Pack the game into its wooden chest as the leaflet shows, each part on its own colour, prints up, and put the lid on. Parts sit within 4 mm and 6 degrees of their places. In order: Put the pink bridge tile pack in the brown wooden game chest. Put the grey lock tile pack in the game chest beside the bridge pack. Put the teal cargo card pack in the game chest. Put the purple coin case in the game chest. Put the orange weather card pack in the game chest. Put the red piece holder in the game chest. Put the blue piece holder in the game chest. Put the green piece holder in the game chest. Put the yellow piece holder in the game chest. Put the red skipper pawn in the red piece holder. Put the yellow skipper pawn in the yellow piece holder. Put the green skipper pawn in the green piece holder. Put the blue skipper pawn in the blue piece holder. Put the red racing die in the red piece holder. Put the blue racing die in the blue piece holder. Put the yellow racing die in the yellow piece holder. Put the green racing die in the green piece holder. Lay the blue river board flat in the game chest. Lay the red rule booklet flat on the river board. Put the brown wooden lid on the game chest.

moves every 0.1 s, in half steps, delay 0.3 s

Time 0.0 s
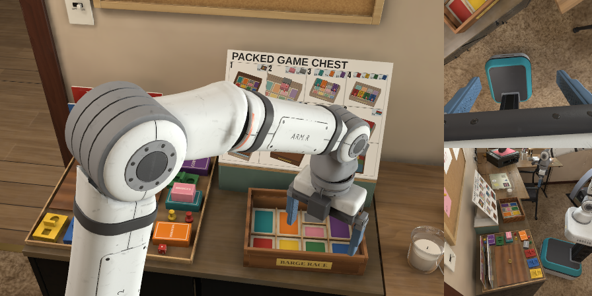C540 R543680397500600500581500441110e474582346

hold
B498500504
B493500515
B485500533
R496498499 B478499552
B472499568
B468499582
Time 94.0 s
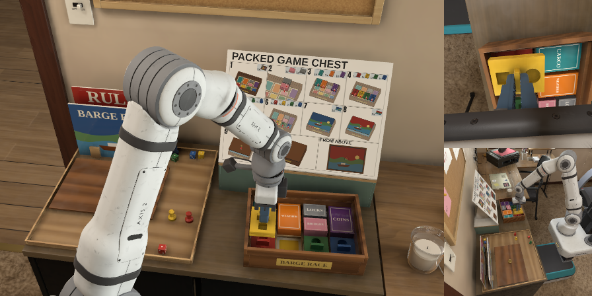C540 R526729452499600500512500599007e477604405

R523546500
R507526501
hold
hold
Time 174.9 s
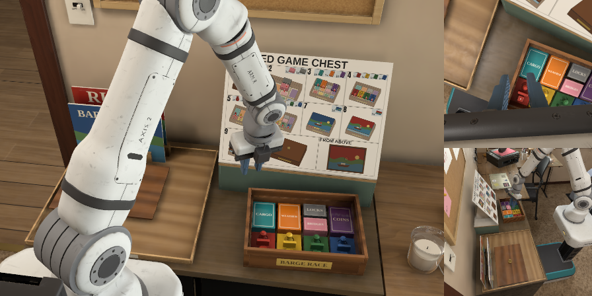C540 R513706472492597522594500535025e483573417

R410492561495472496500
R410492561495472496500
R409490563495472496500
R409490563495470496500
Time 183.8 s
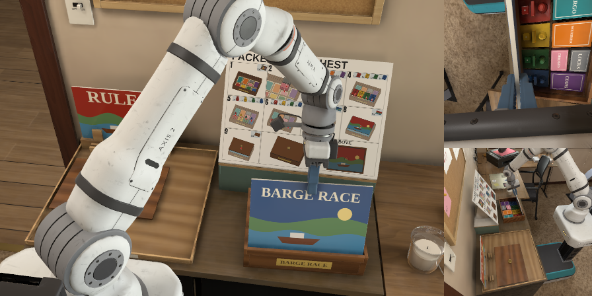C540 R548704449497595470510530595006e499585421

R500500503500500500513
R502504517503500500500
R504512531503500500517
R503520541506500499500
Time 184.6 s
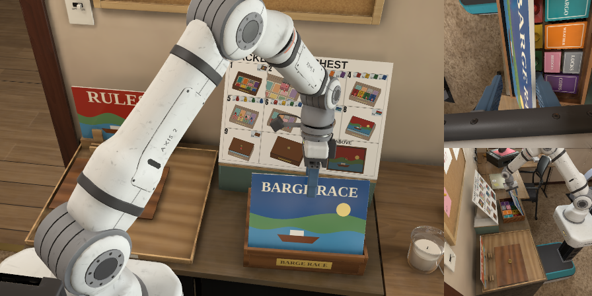C540 R549708455497596472510528595046e500588424

R502544532506500499508
R502550532506500499500
R504554531506500499500
R503560528
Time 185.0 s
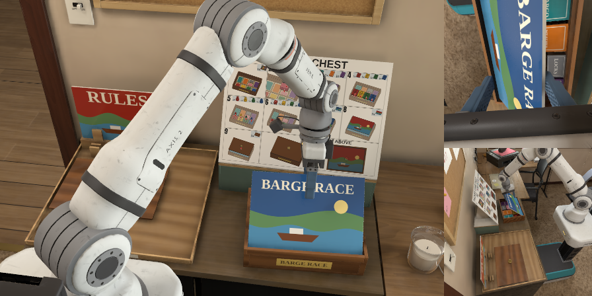C540 R550715463498597475510525596072e502594429

R501558524503500500500
R500546516
R500532510
R501522508
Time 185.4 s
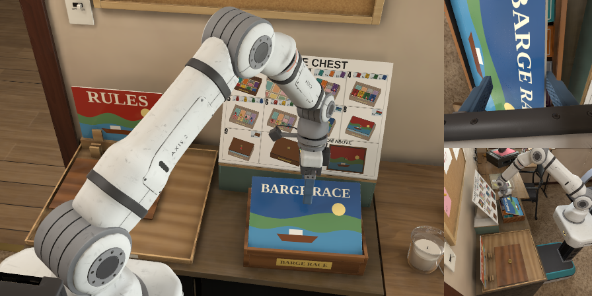C540 R550726470498598479510522597076e505603435

R501518511
R502510514
R500502516
R501498511
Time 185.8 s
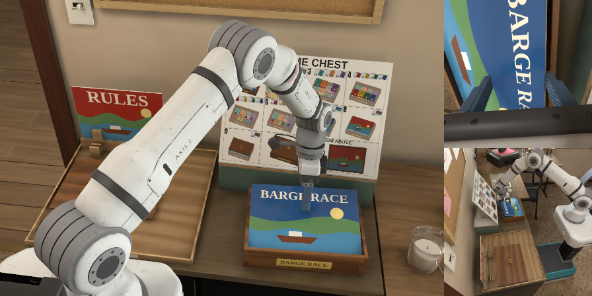C540 R551734473498598479510521597076e507610438

hold
hold
hold
R487476507
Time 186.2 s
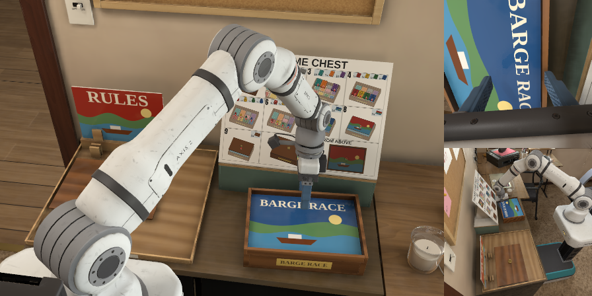C540 R551736475498598479510521597076e507612439

R470454515503500500500
R440446524
R414456528504502501460
R399462530504502501460
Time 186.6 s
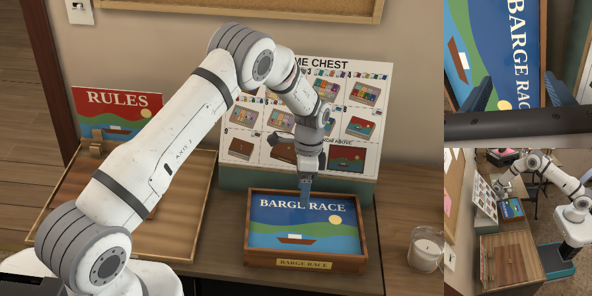C540 R549733477498598480510521597076e506611439

R397466530506502499460
R395466529
R395466529504500501460
R397468530504500501467
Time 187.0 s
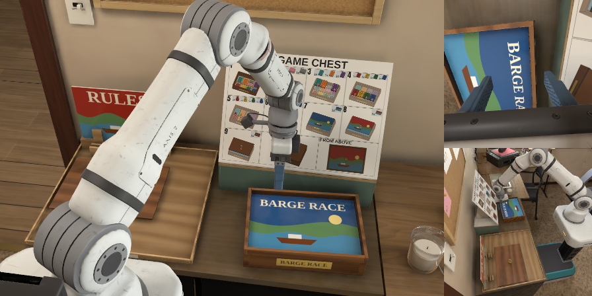C540 R532724483498598483511517598070e496600440

R397468530504502501500
R398468531504502501500
R399468534504502501500
R399468540504502501500
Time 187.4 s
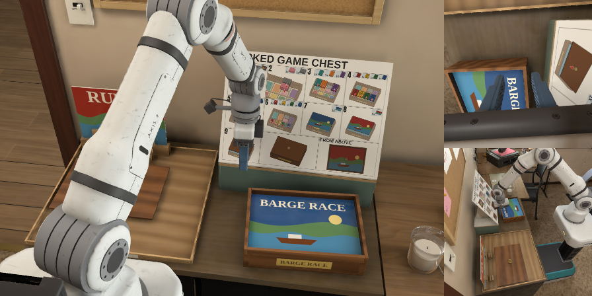C540 R510717490499599486512514598034e482591441

R401468547506500499500
R405470552506500499500
R407470556504502501500
R410470561506502502500
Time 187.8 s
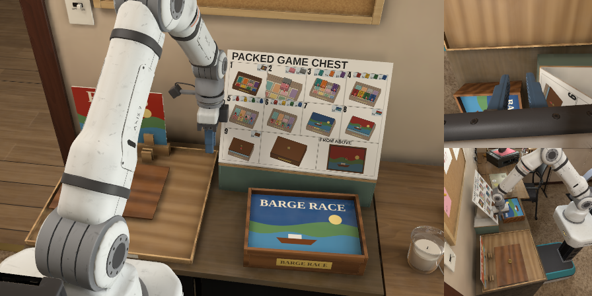C540 R489710498499599489513511599024e470586442

R412470563
R414472567504500501500
R414472567506502499500
R414472567506502499500
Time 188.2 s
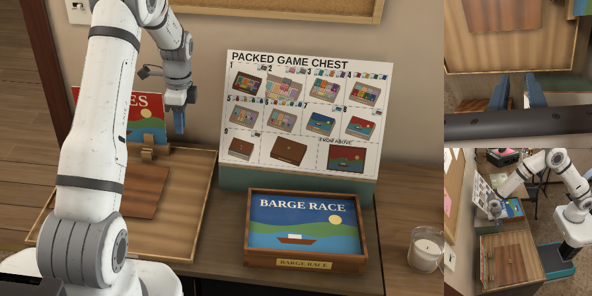C540 R469704511499600493514507599024e459585444

R414470567506500499500
R414472567504500501500
R414474567506502502500
R414474567507502501500
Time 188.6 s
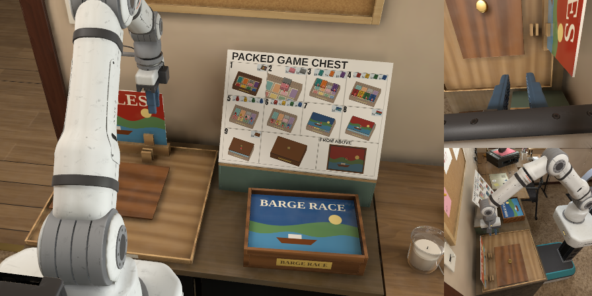C540 R451698525500600496515504599024e449588448

R418478565
R432494553503500500500
R450508540504500501500
R474508520
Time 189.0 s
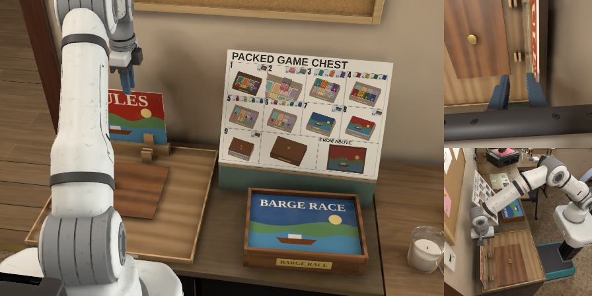C540 R434692539500600500515500599024e440595453

R491502505
hold
hold
R502526501
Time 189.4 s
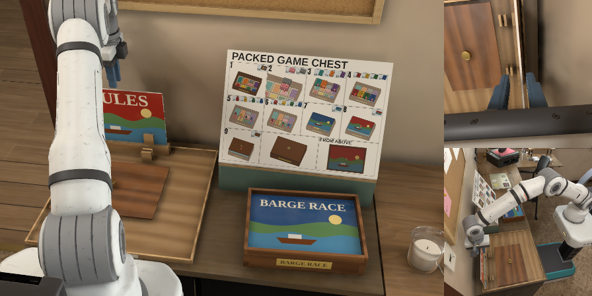C540 R425693547500600502515498599024e435603458

R503550502
R503566502
R500558503502502501500
R500536500
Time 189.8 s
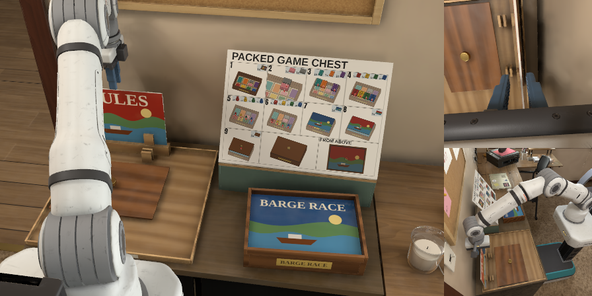C540 R425696547500600502515498599024e435604458

hold
hold
R500500497500500500476
hold
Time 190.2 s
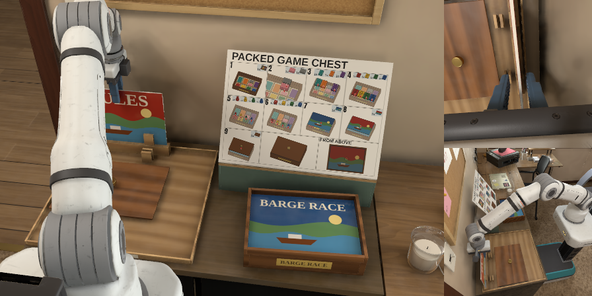C540 R425706547500600503516497599024e435609461

hold
R500498500
hold
hold
R500494500
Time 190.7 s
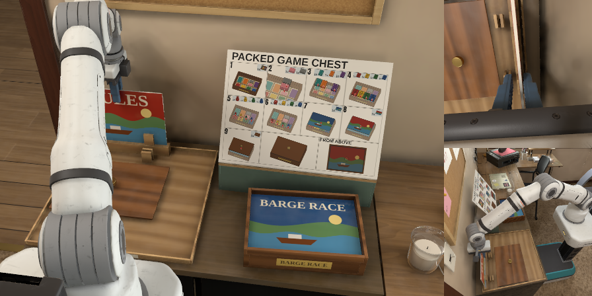C540 R425706547500600503516497599011e435609461

R501472498
R500442497
R502412494
R507394491500500500500
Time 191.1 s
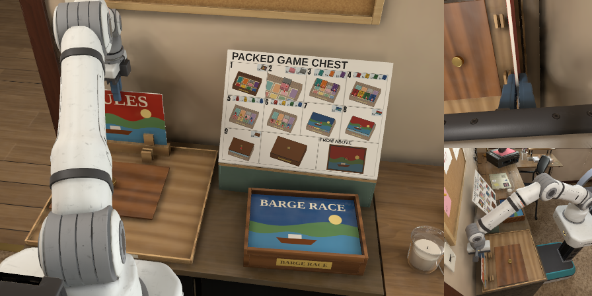C540 R425706547500600502516498599004e435609461

R526394477494500501500
R546410462492498501500
R569444445490498503500
R584476436490498503500
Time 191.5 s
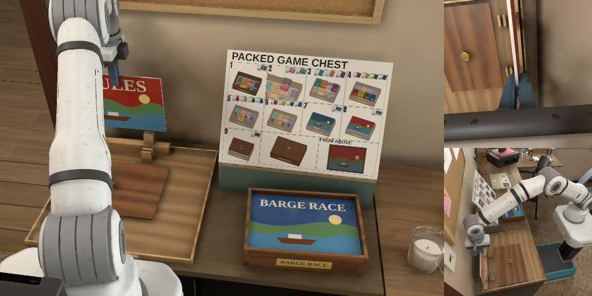C540 R426690546500600503516498599004e435601457

R593500431490498503500
R593510431489498501500
R593512431489500501500
R593512431490500503500
